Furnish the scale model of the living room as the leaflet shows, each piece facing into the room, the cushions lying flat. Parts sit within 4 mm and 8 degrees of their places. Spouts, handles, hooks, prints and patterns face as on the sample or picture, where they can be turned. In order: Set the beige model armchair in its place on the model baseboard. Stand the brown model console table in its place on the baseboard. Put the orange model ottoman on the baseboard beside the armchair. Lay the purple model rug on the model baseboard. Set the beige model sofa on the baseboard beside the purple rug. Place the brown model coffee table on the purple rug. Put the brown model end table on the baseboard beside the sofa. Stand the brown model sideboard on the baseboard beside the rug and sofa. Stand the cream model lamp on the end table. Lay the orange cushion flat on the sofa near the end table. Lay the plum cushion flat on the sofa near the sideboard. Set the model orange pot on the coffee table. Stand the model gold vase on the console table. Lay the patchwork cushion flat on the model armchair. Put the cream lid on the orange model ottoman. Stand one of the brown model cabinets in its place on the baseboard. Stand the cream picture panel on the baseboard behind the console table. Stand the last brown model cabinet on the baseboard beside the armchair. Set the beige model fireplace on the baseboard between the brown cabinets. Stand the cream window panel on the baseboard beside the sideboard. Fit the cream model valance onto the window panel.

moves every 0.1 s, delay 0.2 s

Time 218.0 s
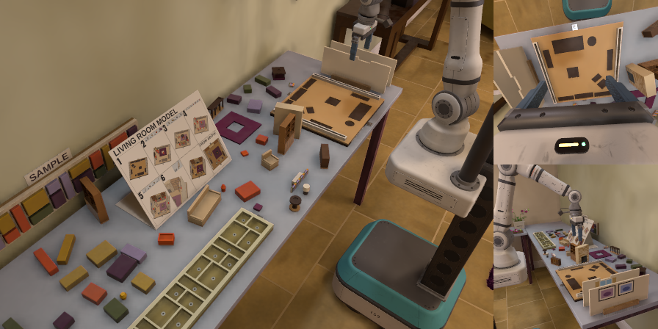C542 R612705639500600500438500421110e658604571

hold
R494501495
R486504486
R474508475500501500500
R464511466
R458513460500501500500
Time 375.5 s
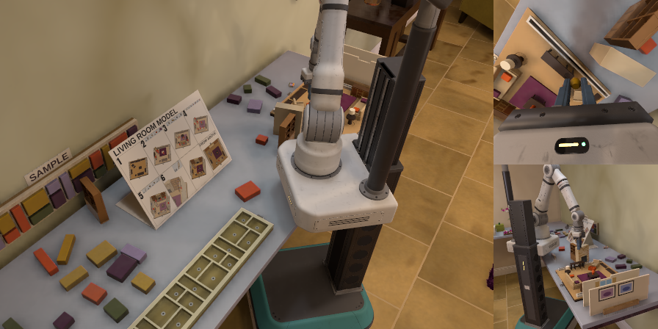C542 R569742615500600500403500475018e563605560

R503531507500503500500
R501516502
hold
R500500500
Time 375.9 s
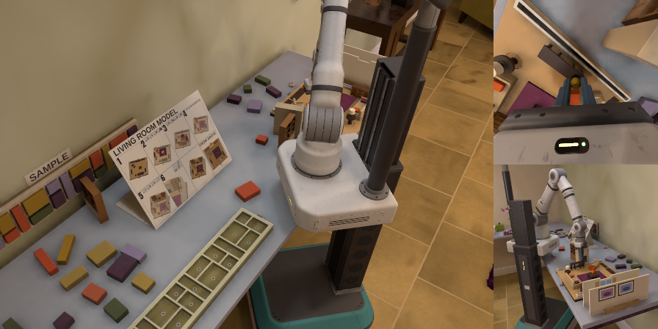C542 R572758619500600500402500481018e567617576

R500500500
hold
R499502501501500500500
R499504501502500500500
R500505501
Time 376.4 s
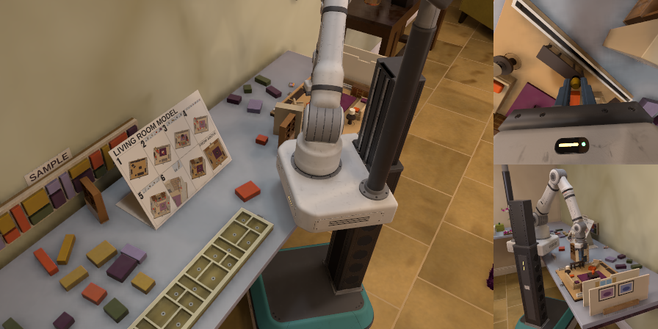C542 R572758619500600500402500481018e567617576

R500505500
R500506500
R500506500
R500504500
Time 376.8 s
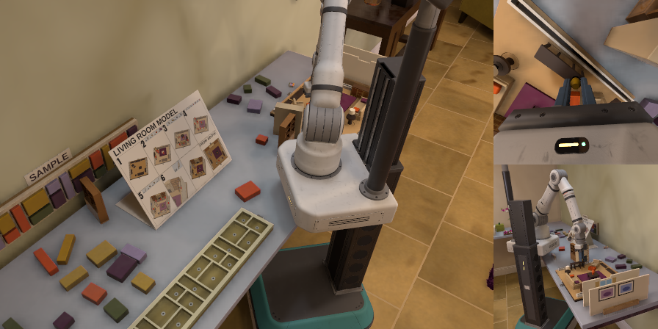C542 R572760620500600502402500481018e567619578

hold
hold
R500501500500500500514
hold
hold
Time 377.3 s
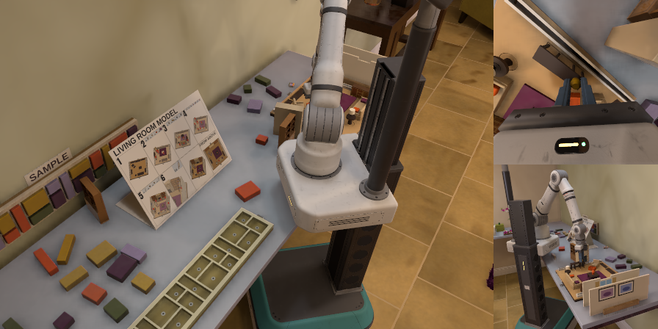C542 R572761620500600502402500481018e567619578

R500500500
hold
hold
hold
hold
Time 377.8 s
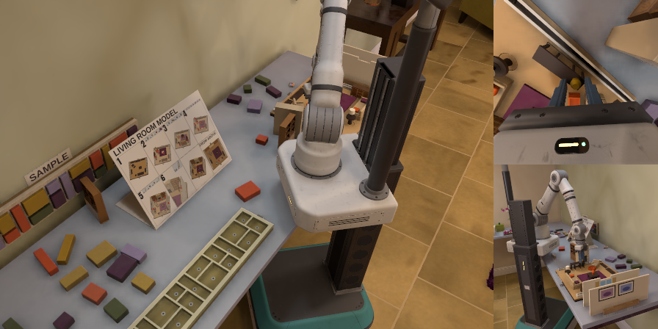C542 R572761620500600502402500481032e567619578

R499488502
R498477507500500500518
R495473523501503500500
R491479541500506500500
R488490555499508500500
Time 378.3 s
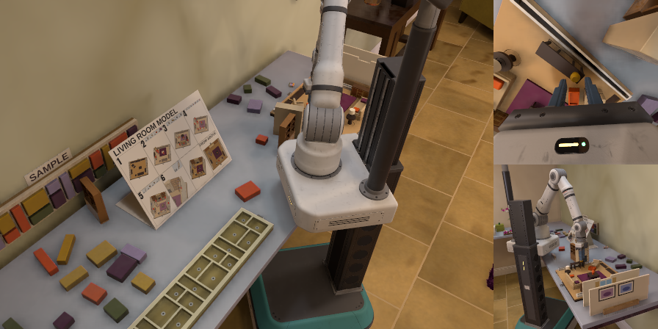C542 R572755622500600502402500482038e567617576

R486500561499510500500
R486507562500512500500
R486511561500513500500
R486514561500513500500
